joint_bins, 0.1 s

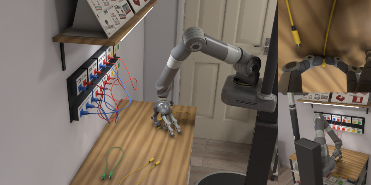R joints -45 58 -35 115 -91 -42 -11, 500 146 782, -1 11 -99, -90 43 6, 4, tips 0 -17 156, 30 123 158, 0 11 159, -30 122 159. Torso joints 826. Base. Camera -7 1846 1852, 32 -85 -42, -93 -36 1

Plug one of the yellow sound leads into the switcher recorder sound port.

127 126 127 129 126 127 130 0 128 130 128 128 126 129 128 126 127 128 126 129 128 128 128 128
